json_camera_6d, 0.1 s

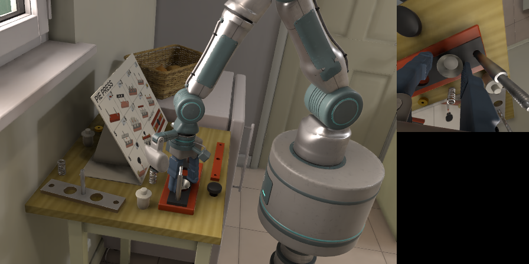R -67 154 1100, -17 89 42, -70 19 -69, 61. Base. Camera 710, 11 -87 -47
{"arm": {"position": [-0.067, 0.154, 1.100], "rotation": [0.691, 0.410, -0.595, -0.702, 0.185, -0.688], "gripper": 0.061}, "base": [0.000, 0.000, 0.000]}

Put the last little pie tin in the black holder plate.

{"arm": {"position": [-0.069, 0.154, 1.099], "rotation": [0.691, 0.411, -0.595, -0.702, 0.184, -0.688], "gripper": 0.061}, "base": [0.000, 0.000, 0.000]}
